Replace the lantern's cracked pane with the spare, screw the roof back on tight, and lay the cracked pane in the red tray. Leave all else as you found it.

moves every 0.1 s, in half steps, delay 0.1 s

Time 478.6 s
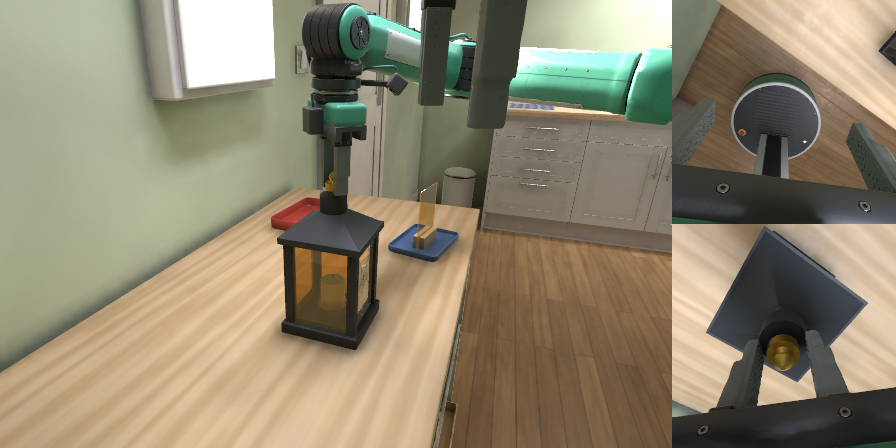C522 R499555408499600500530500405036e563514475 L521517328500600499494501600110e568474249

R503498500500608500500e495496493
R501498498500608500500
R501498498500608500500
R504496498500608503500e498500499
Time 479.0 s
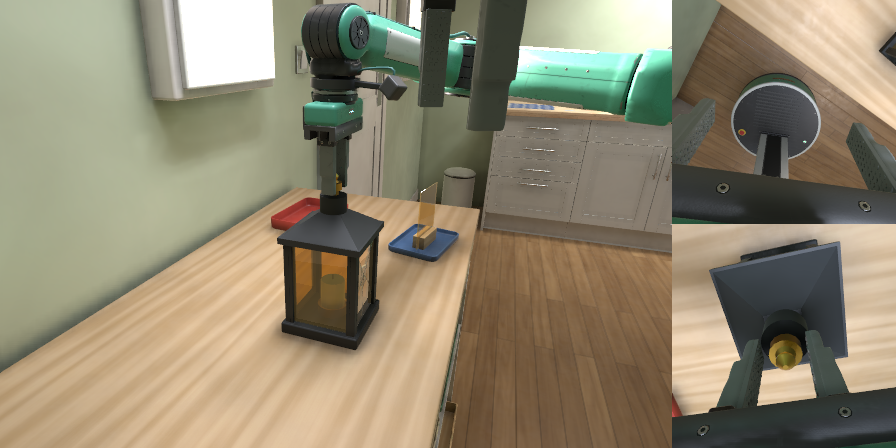C522 R499555408500600500453500412036e563513475 L521517328500600499493501600110e568475249

R504498498500608503500
R504498498499608502500e497492495
R501498498500608500500
R501496498500606500500
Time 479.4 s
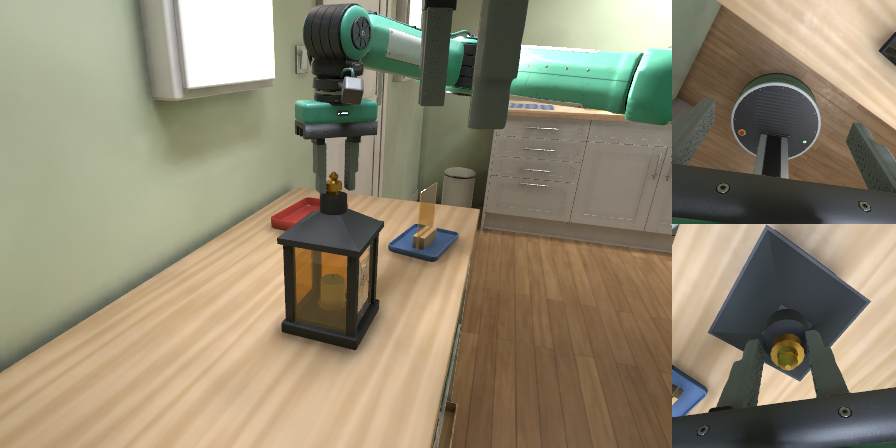C522 R500555408499600500404500471036e563513475 L521518328500600499493501600110e568475249

R503496497500588500500
R504500498500566500500
R503498500499536502500
hold
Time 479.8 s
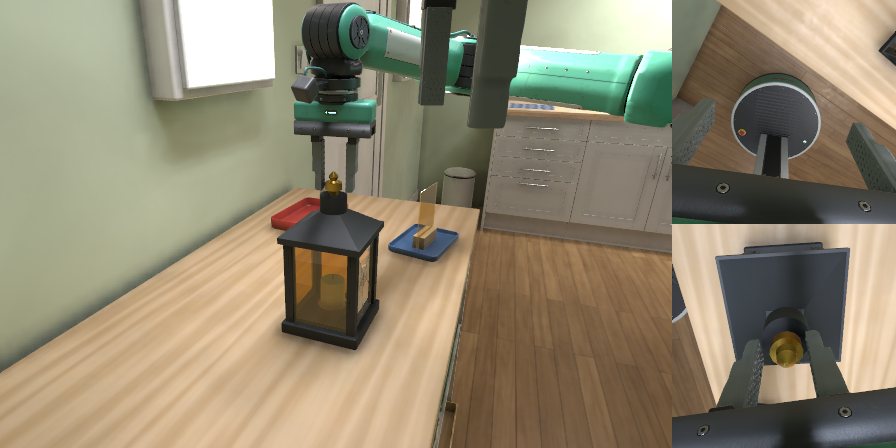C522 R500555408500600500404500528036e563513475 L521517328500600499494501600110e569475250

R501496498502502501500
hold
R503498497500500500500
R504498498500500500482
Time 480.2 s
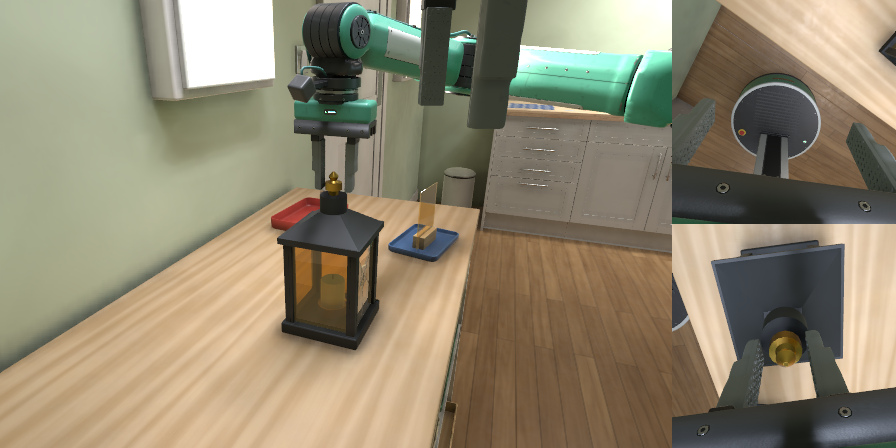C522 R499554408499600501405499530036e563513475 L521517328500600499493501600110e568475250

R503498500
hold
hold
R505498497500496500500
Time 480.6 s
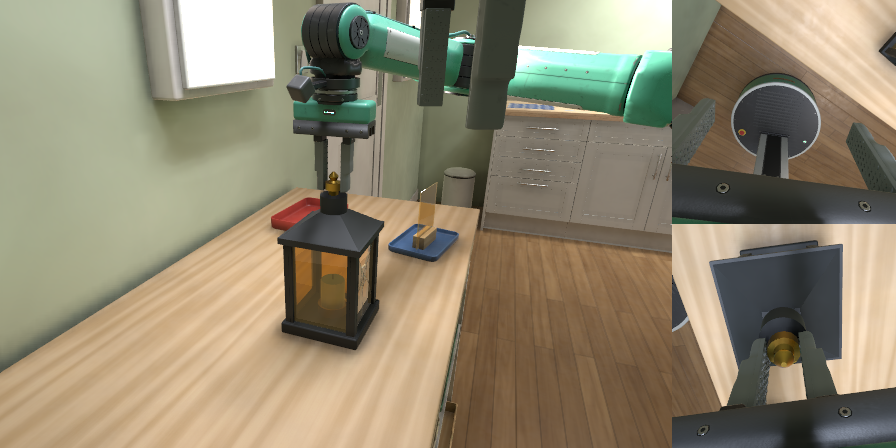C522 R499555408499600501405499531025e563513475 L520517328500600499493501600110e568475250

R505498497500480500500
R505498497500458500490
R505498497500428500500
R505498497501404498500
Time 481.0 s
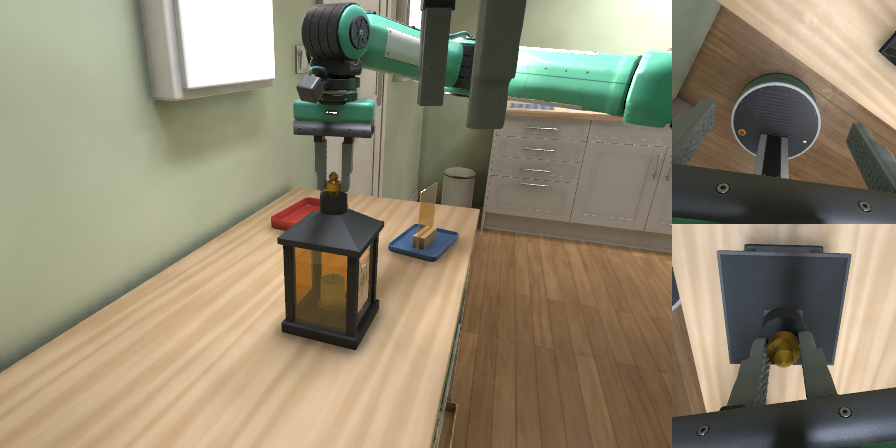C522 R499555408499600500401499510025e563513475 L521517328500600499494501600110e569475250

R505498497501392498500e495498493
R507498498501390498500
R507498498501390498500
R507498498501390498500
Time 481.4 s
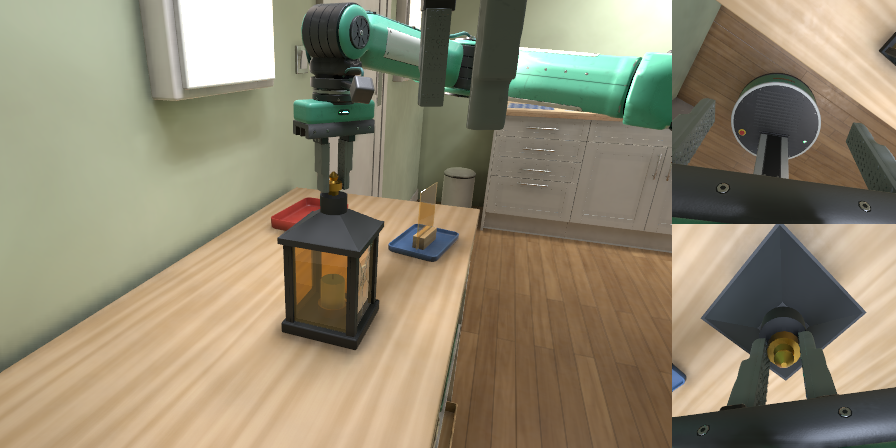C522 R499555408499600500421499439025e563513475 L521517328500600499493501600110e569476250

R507498498501390498500e495504496
R507498498501390498500
R507498498503390497500
R507498498503390497500e497500495
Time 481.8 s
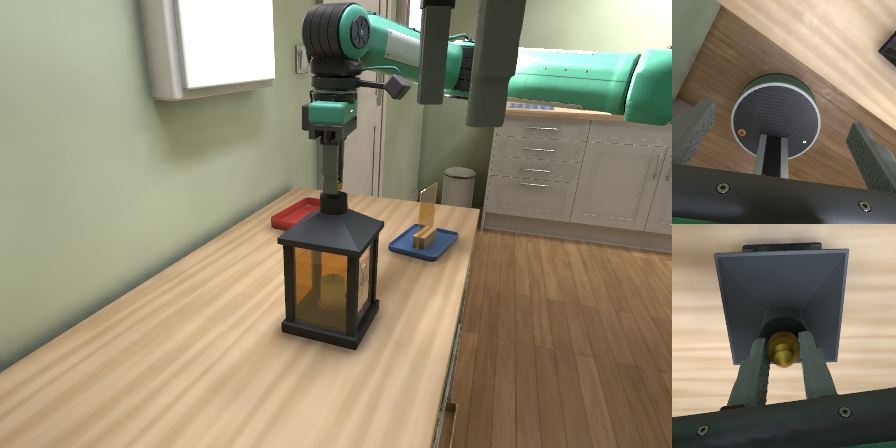C522 R499555408498600500488500401025e563514475 L521517328500600499494501600110e568474249

R508496499501390498500
R508496499501390498500
R508496499501390498500
R508496499501390498500e494498492
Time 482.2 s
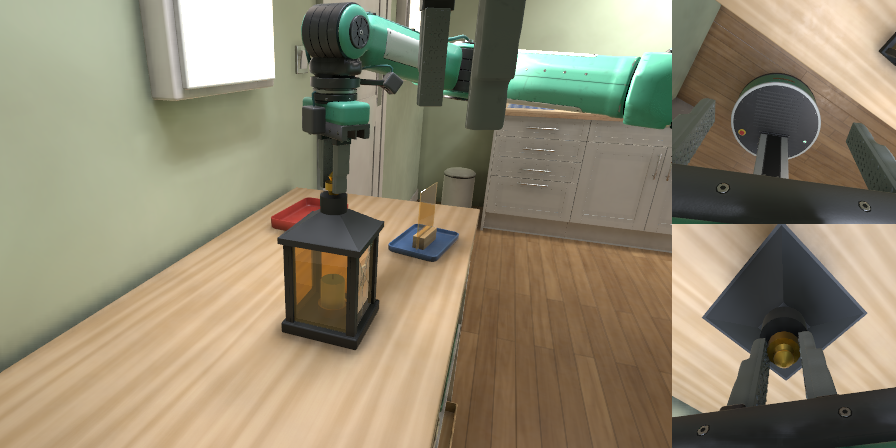C522 R499554408499600500562500421025e563515475 L520517328500600499493501600110e569475249

R507496501503390500500
R507496501503390500500
R507496501503390500500
R506496500503390500500e494498492
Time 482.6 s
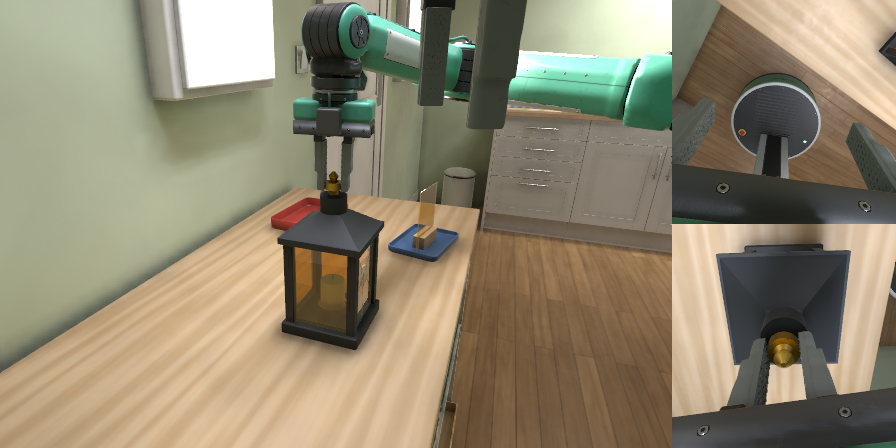C522 R499554408499600500599501489025e563515475 L521517328500600499493501600110e569475250

R506496500503390500500
R506496500501390498500
R506496500501390498500
R506496500501390498500e495498496
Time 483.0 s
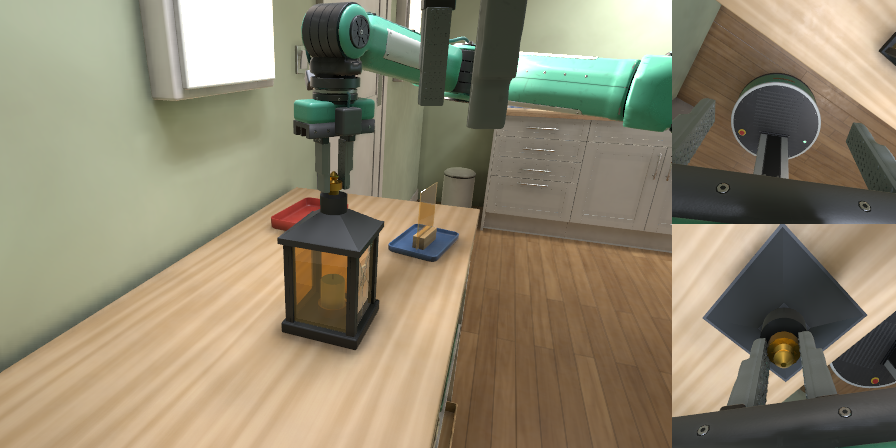C522 R499554408499600500578501562025e563516474 L521517328500600499494501600110e569476250

R506496500501390498500
R506496500501390498500
R506496500501390498500
R506496500501394498500e495498493
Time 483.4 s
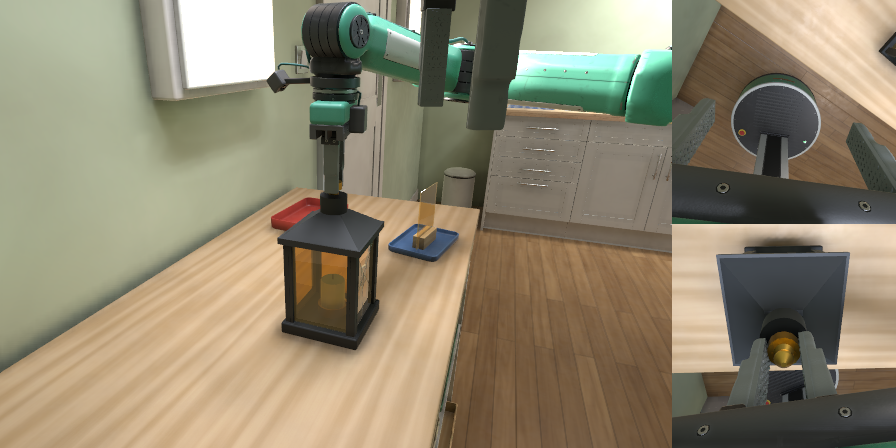C522 R499554408499600500511500599025e563516475 L521517328500600499494501600110e568474249

R506496500501410498500
R506496500503432500500
R506496500503462500500
R506496500500484500500
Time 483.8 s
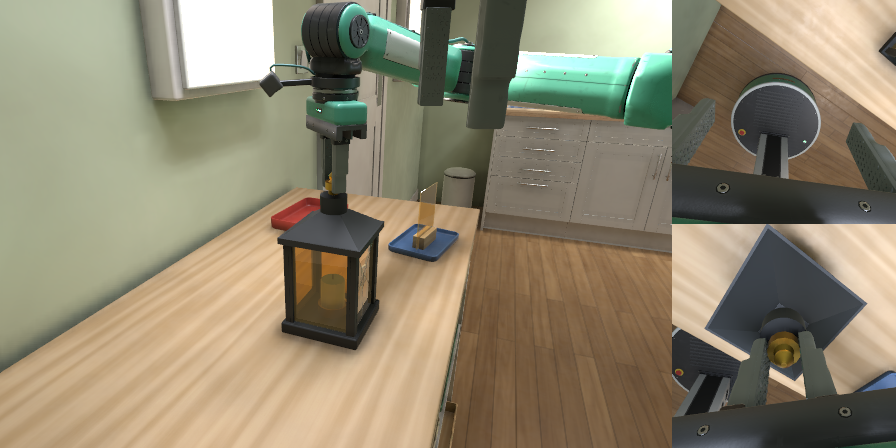C522 R499554408499600500455499589025e563516475 L521517328500600499493501600110e569475250

R504496498500496500500
hold
R504496498501500498511
hold
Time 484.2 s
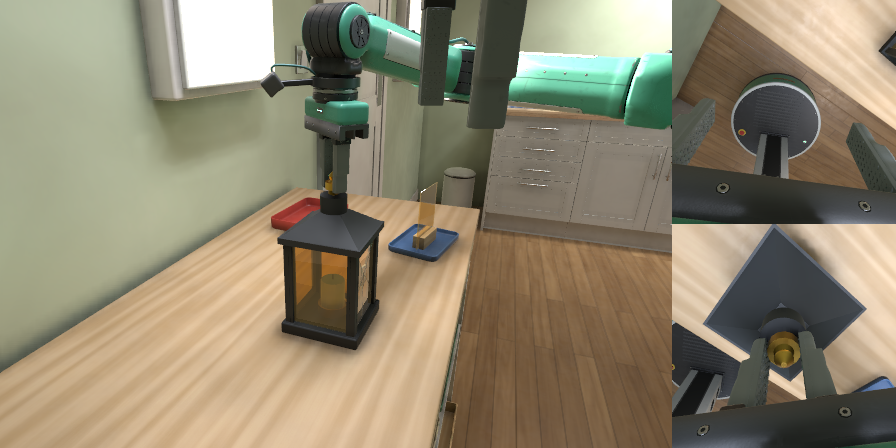C522 R499554408499600500452500588025e563516475 L521517328500600499494501600110e569475250

hold
R504498498
R503498500500502500500
R501498498500520500500
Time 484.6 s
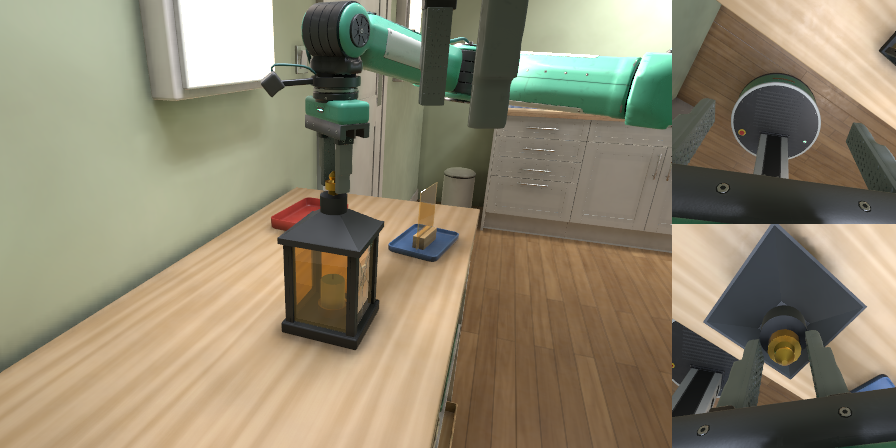C522 R500554408500600500452499588036e563516474 L521517328500600499494501600110e568475250

R501498498500542500500
R503498497502570501500
R504498498500594503500e500498500
R504498498499606502500
